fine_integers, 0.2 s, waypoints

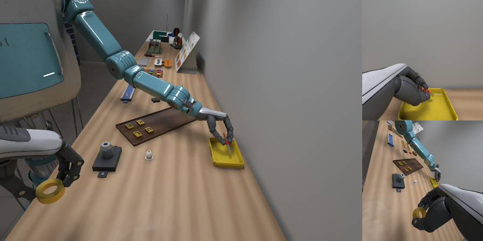R 513 -197 156, 0 0 -100, 29 96 0, 29, tips 16 24 124, 21 66 125, 4 70 125. L 732 226 58, 63 -40 -67, -67 -71 -20, 3, tips 15 -38 124, 21 -59 126, 4 -52 125. Base. Camera 776 -279 423, -33 78 -53, 89 45 9
51303,-19721,15607,-4607,-31072,-61,2905,1601,2372,12411,2144,6590,12500,428,6964,12521,73160,22586,5764,25235,-11342,12227,316,1457,-3769,12392,2104,-5929,12553,398,-5241,12468,0,0,0

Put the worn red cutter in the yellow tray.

51304,-19722,15634,-4606,-31074,-62,1442,1632,3730,12100,2046,5990,12386,413,6354,12356,73238,22703,4363,25267,-11289,12275,0,1551,-4761,12084,2031,-4999,12242,399,-5229,12544,-29,-43,0
